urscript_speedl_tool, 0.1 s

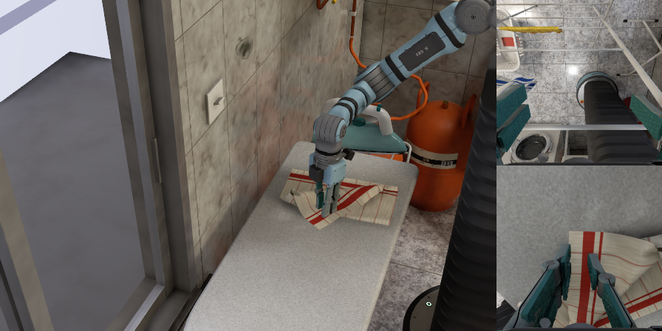R 174 1075 1291, 0 100 -1, -63 1 78, 22. L 725 716 841, 0 100 0, -93 0 38, 120. Camera 2008, -1 59 81, 100 2 0

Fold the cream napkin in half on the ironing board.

speedl(in_tool([0.037, -0.001, 0.025, -0.05, -0.18, -0.09]), a=5) # right
rq_move(209) # right
speedl(in_tool([0.000, 0.000, 0.000, 0.00, 0.00, 0.00]), a=5) # left
rq_move(0) # left
